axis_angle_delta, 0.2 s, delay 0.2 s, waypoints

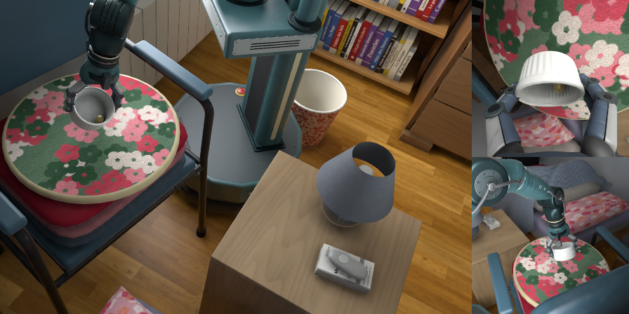R 492 300 751, 27 3 -96, -94 -19 -27, 79, tips 0 -49 123, 10 44 123, -10 46 123. Camera 474 1007 1468, -28 -56 -78, -95 28 14

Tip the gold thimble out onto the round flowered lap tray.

position: 1.4 -1.1 0.4; rotation: -0.76 -0.43 0.49 9.2; gripper: 6.4; thumb: 0.0 3.7 -0.5; index: 0.0 -3.1 -0.4; middle: 0.0 -3.2 -0.4
